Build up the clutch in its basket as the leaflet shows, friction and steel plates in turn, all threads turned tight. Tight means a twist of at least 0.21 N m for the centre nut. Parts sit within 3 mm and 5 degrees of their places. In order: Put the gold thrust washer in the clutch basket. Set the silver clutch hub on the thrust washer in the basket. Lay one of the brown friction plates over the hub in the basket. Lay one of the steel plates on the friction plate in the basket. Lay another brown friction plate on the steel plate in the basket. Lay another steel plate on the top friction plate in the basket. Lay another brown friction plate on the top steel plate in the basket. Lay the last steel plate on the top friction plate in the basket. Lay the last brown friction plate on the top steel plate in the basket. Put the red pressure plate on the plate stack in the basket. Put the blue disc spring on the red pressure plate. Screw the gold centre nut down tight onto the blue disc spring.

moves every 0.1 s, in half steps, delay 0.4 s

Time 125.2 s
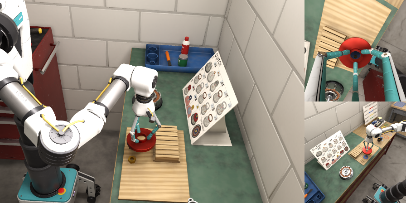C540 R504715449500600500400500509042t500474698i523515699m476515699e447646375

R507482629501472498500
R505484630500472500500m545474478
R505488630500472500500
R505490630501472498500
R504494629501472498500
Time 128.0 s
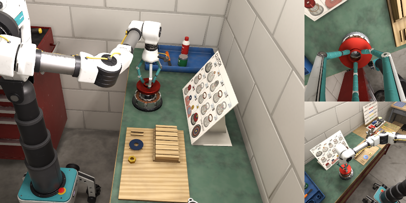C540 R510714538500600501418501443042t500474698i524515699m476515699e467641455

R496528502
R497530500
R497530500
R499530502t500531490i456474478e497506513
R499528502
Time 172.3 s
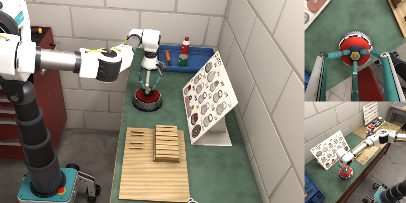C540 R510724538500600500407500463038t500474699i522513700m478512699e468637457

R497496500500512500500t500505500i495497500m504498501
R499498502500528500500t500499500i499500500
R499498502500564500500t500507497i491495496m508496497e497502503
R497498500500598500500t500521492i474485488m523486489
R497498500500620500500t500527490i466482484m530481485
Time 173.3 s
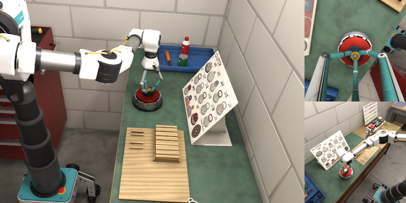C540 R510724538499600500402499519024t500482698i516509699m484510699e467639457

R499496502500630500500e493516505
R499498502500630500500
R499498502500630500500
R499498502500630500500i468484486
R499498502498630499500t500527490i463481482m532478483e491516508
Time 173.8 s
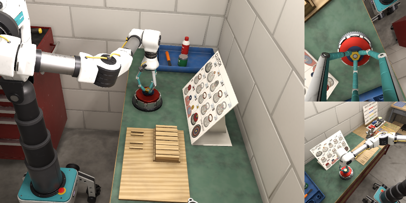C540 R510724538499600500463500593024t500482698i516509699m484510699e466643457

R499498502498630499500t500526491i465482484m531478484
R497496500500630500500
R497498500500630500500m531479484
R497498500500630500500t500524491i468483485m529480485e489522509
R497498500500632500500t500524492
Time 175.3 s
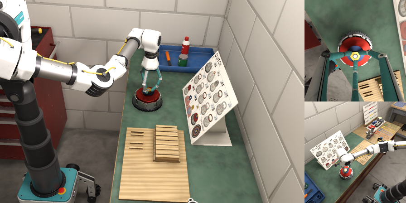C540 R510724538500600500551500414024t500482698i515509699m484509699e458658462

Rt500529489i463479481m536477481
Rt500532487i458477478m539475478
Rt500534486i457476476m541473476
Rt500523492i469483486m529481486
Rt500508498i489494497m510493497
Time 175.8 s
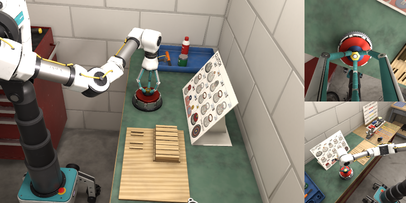C540 R510724538500600500486500401024t500482698i515509699m484509699e454663465

R497496500500496500500t500499500i501500500m499500500
R497498500500486500500t500499500i501500500m499501500
R497498500500472500500t500498500i501500500m499501500
R497498500500438500500t500498500i501501500m499501500e514484486
R497498500500404500500t500496500i505502500m497502500
R498498499500382500500i505502499m496502500
R498498499502374501500t500497501e524470481
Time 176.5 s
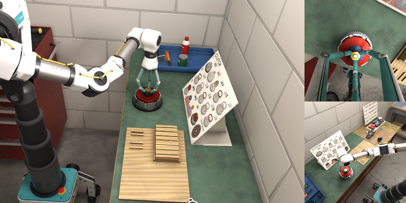C540 R510724538500600500488500401028t500480699i518510700m482511699e454663466

R497498500502372501500i501501500
R498498499502372501500
R497498500500372500500
R499498502500372500500e518470491
R499498502500372500500
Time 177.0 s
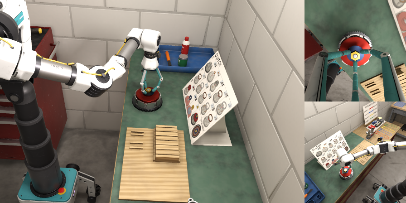C540 R510724538500600500554500416038t500475699i523513699m478513700e458659462

R497498500500372500500
R497498500502372501500
R497498500500370500500e514470496
R499498502500370500500
R497498500500370500500
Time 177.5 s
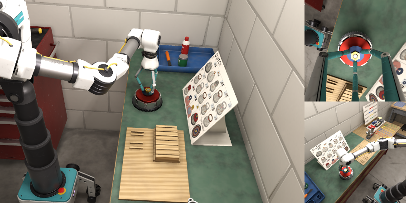C540 R510724538500600500600500499039t500474700i523513700m478513700e462653459

R499498502499372502500
R497498500500372500500
R499496502500372500500
R497498500500372500500e508476499
R497498500500372500500
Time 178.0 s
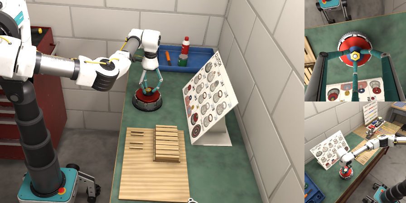C540 R510724538500600500556500583039t500474700i523513700m478513700e465647457

R499498502500372500500
R497498500500370500500
R499496502500370500500
R497498500500372500500e506480505
R497498500500372500500
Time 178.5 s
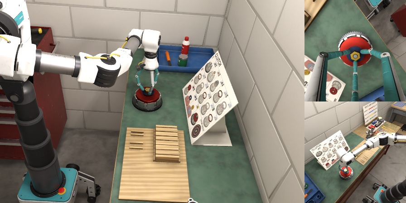C540 R510724538500600500471500596039t500474700i523513700m478513700e466642457

R497498500500372500500
R497498503500378500500
R496498502500414500500
hold
hold
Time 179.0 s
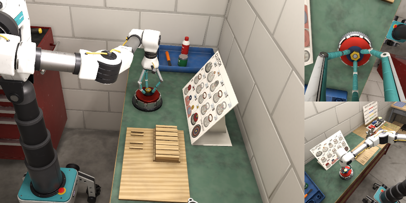C540 R510724538500600500402500520039t500474700i523513700m478513700e467638457

hold
hold
R500498500500492500500t500503500i497498500m502498500
R500498500500486500500t500506500i495497500m504497500
Rm504498500
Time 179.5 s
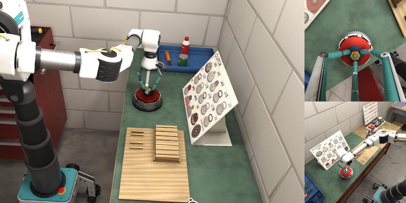C540 R510724538500600500407500463039t500474700i523513700m478513700e468637457

R499498502500498500500t500506500i495497500m505498500
R499498502500512500500t500506500i496497500m505498500
R499498502500528500500t500500499i499500500m501500500
R497498500500564500500t500513495i483491494m516490494e499502504
R497498500500600500500t500526489i467482484m531480484
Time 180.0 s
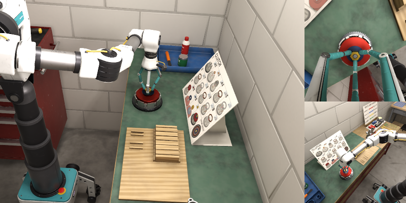C540 R510724538500600500409500458029t500480700i518510700m481511700e468637457

R497498500498624499500t500536484i456476475m543473475
R497498500498632499500m542473476
R496496502500634500500t500534486e498512506
R496496502500636500500
R497496503500636500500
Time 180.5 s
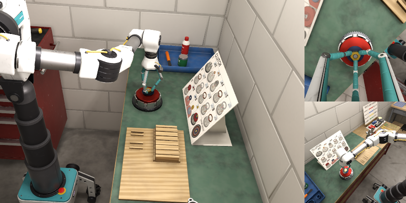C540 R510724538500600500400500490024t500482699i516509699m484511699e468638457

R497496503500636500500
R497496503498634499500e493516505
R497496503498634499500i456477476m540472477
R499496504498636499500
R500496503500636500500
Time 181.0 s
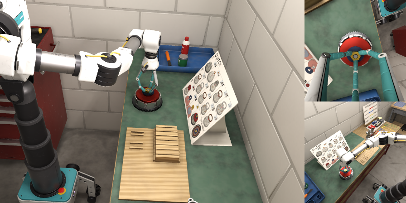C540 R510725537499600500448500586023t500483698i516509699m485511699e467641457

R500496503500636500500e489520504
R500496503500634500500
R500496503498634499500
R502496501498636499500e488522508
R502496501498636499500i456478476
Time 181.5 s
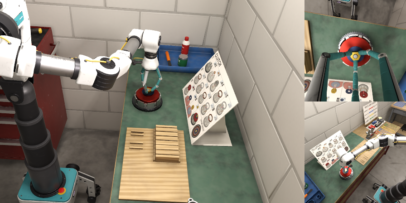C540 R510725538499600500547500588023t500483698i516509699m484510699e465646457

R500496500498636499500
R500496500498636499500e485522508
R500496500498636499500
R500496500500634500500
R500496500500628500500
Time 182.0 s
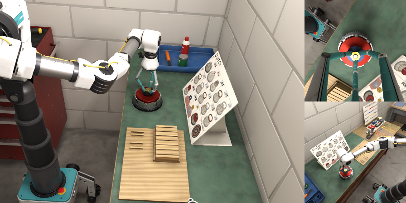C540 R510725538499600500600501505023t500483698i515509699m484510699e462651459

R498496499500590500500
R498496499498546499500
hold
hold
hold
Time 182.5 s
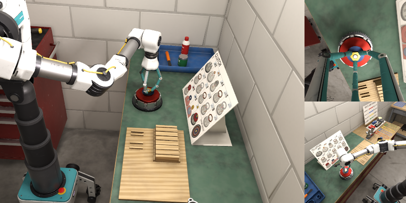C540 R510725538499600500558501418023t500483698i515510699m483510699e459657461

Rt500525491i467482484m533479484
R498496499500496500500t500509497i488494496m512492496
R498496499500486500500t500499500i501500500m499500500
R498496499500470500500t500499500i501501500m499501500e506488492
R498498499501438498500t500499500i501501500m499501500
R498498499501408498500t500499500i502501500m499501500
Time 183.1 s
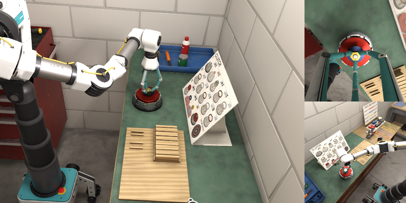C540 R510725538500600500548500412023t500483698i515509699m483510699e457659462

R497498497500386500500t500496500i504502500m497502500
R498498499500380500500t500495500i505502500m497503500e519470490
R497498500499378502500t500495500
R497496500502376501500t500498501m500501500
R497498500502376501500
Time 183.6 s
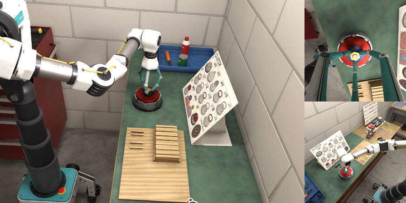C540 R510725538500600500579500439031t500478699i518511699m480511700e459657461

R497498500502376501500t500501500
R497498500500376500500e513472498
R497498500500376500500
R497498500500376500500
R497498500500376500500
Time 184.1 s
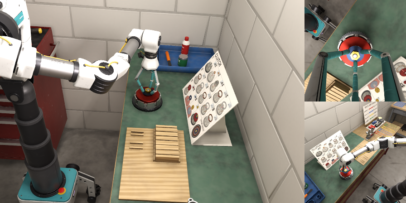C540 R510725538500600500596500528039t500473700i522513699m478513700e463651458

R499498502500376500500
R499498502500378500500e507476504
R499498502500378500500
R497498500500384500500
R496498502500418500500
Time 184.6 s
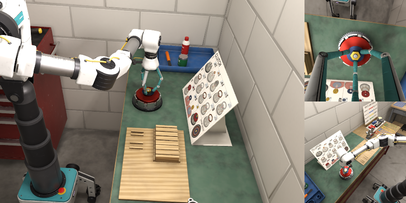C540 R510725538499600500533500595039t500474699i522513699m478513700e465646457

R497498500500458500500
hold
hold
hold
R496496502500494500500t500502500i498499500m502498500
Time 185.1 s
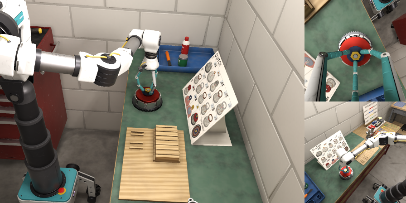C540 R510725538500600500455500589039t500474699i522513699m478513700e466642457

R496496502500490500500t500504500i496497500m504497500
Rt500504500m504497500
R497498503500500500500t500504500i496498500m504497500
R497498503500514500500t500504500i496498500m504497500
R497498503500528500500t500504500i496498500m505497500
R497498500498558499500t500506498i492495497m509495497e497504503
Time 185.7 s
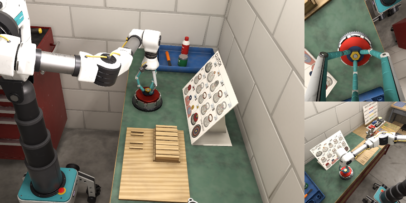C540 R510724538499600500450500586034t500476699i520512699m480512700e466642457

R497498500498586499500t500519493i475487489m524486489
R497498500498606499500t500532487i459479479m538476479
R497498500500614500500t500534485i456478476m541473476
R496498502500614500500m539472477e493516505
R496498502500614500500t500532486i455479476
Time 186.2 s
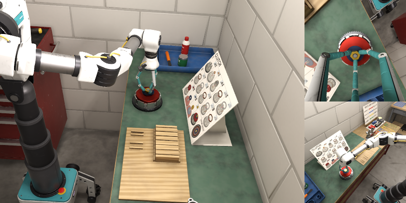C540 R510724538499600500463500593027t500480700i518509700m484510700e466642457

R496496502500614500500m538471477
R496496502500610500500i455480477m538470477
R497496503500578500500
R496496505i454482477m537469477
R496496505
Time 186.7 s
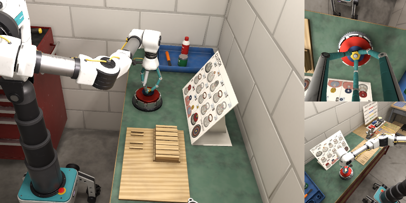C540 R510725537499600500544500590023t500482698i518507699m487511699e465646457

Ri453484477m535467477
hold
R496496505500506500500
R496496505500534500500i452485477m535466477e500498506
R496496505500560500500
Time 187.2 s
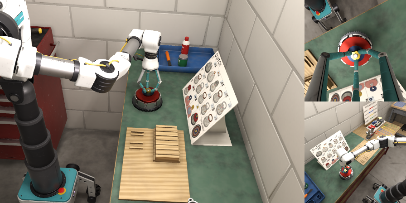C540 R510725537499600500582500557024t500482698i518507699m488512699e464649458

R496496505498556499500
Rt501532487i452485476m535465476
hold
Rt501532487i451486476m534464476
hold
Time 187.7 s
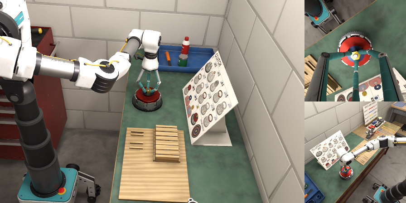C540 R510725537499600500591500542024t500482698i518507699m487511699e463650458

R497496503500508500500
R497496503500536500500t501532487i451487476m534463476
R497496503500562500500
R497496503500558500500t501531487i450488476m533462476
hold
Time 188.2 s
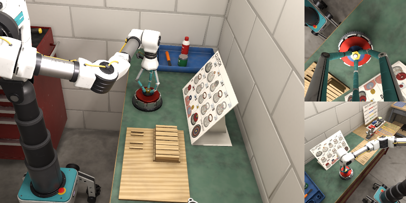C540 R510725537500600500595500530023t500482698i518507699m487511699e463650458

hold
Rt501532487i449489476m533461476
hold
Rt501524491i463486483m530474483
Rt500508497i486497496m509489496
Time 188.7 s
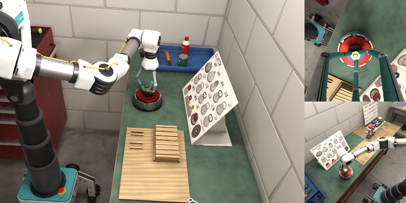C540 R510725537500600500600500501024t500482698i518507699m487511699e462652458

R499496504500504500500t500499500i500501500m499500500
Rt500499500i501501500m499500500
Rt500499500i501501500m499500500
Rt500499500i502502500m499500500
Rt500495500i505504500m494502500
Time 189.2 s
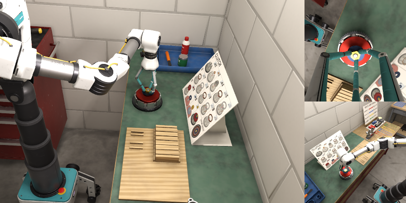C540 R510725537500600500600500499025t500481698i519507699m486512699e462652458

R497486500t500487500i509507500m486505499
R497472500500498500500t500482501i512509500m483507500
R494458500498494496500t500486501i511508500m487506500
R492450501496486492500i507505500m493503500e512476489
R479440503496478486500t500499500e515474479
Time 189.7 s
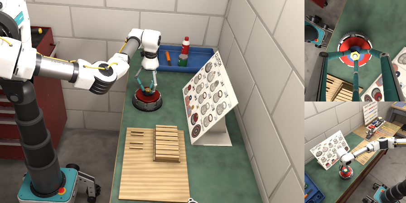C540 R510724538500600500600500498037t500475698i523511699m480514700e462652459

R465432502494470482500
R448432503494466479500
R436438501492464478500
R428446502494464479500
R425454502494464479500
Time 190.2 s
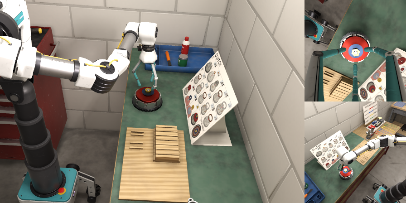C540 R509716538504600499600496505070t500459699i536520699m464521699e464649456

R428462502493468481500e513472482
R436470501496472483500e517458483
R452480501496480489500e515460489
R467488501498486493500
R482494500
